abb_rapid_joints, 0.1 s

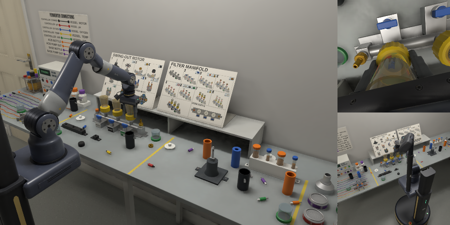R joints 6 49 72 0 58 170, 587 -59 115, 0 0 -100, -7 100 0, 57. Torso joints 576. Base. Camera -588 -1071 853, 76 48 -43, 53 -85 -1
MoveAbsJ [6.4,49.4,72.1,0.1,58.2,169.7], vmax, fine, tool0;
g_MoveTo 57.2;
Set_torso [575.6];
Set_base [0.0,0.0,0.0];

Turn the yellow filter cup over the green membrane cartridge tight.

MoveAbsJ [6.2,49.3,72.0,-0.3,58.8,169.7], vmax, fine, tool0;
g_MoveTo 69.2;
